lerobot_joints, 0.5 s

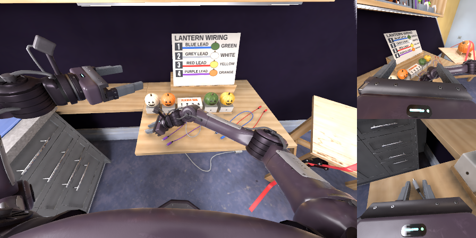R joints 59 13 -77 75 -41 0 -129, 519 186 16, 10 79 -60, 99 -12 0, 32. L joints 17 50 28 141 -71 0 -87, 452 170 378, 71 -67 -19, -69 -72 -3, 110. Torso joints 680. Base. Camera 133 5 568, 65 2 -76, 4 -100 0
{"right_j1.pos": 59.3, "right_j2.pos": 13.2, "right_j3.pos": -76.8, "right_j4.pos": 74.9, "right_j5.pos": -40.7, "right_j6.pos": -0.1, "right_j7.pos": -128.8, "right_grip.pos": 29, "left_j1.pos": 17.3, "left_j2.pos": 49.5, "left_j3.pos": 27.9, "left_j4.pos": 141.3, "left_j5.pos": -70.6, "left_j6.pos": -0.2, "left_j7.pos": -87.1, "left_grip.pos": 100, "t1.pos": 680.3, "forward.pos": 0.0, "left.pos": 0.0, "turn_left.pos": 0.0}

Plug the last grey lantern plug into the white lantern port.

{"right_j1.pos": 59.6, "right_j2.pos": 13.4, "right_j3.pos": -76.6, "right_j4.pos": 75.4, "right_j5.pos": -41.1, "right_j6.pos": -0.3, "right_j7.pos": -128.3, "right_grip.pos": 0, "left_j1.pos": 17.3, "left_j2.pos": 49.5, "left_j3.pos": 27.9, "left_j4.pos": 141.3, "left_j5.pos": -70.6, "left_j6.pos": -0.2, "left_j7.pos": -87.1, "left_grip.pos": 100, "t1.pos": 680.4, "forward.pos": 0.1, "left.pos": 0.2, "turn_left.pos": 0.0}
